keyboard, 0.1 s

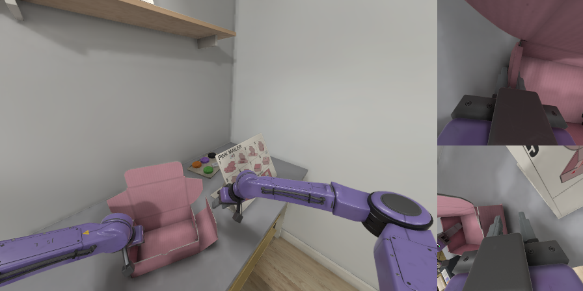R 3 497 458, -48 82 32, 87 39 31, 37. L -312 563 340, -15 90 41, 94 0 35, 13. Base. Camera 1389, 0 43 90, 100 0 0

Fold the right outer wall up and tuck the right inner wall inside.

R> a5 f8 s2 L> x5
